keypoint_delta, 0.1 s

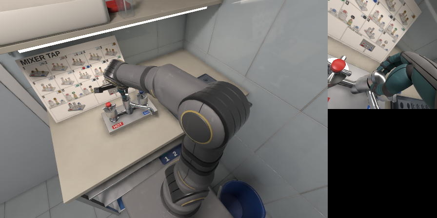R -170 452 461, 0 100 -1, -19 1 98, 30, tips 13 18 104, 20 61 105, 5 60 105. Base. Head -34 50. Camera 592, 0 76 64, 100 0 0

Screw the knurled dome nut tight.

R501500500477501520526500485t501516496i499491498m500491497 B500500500 E499500
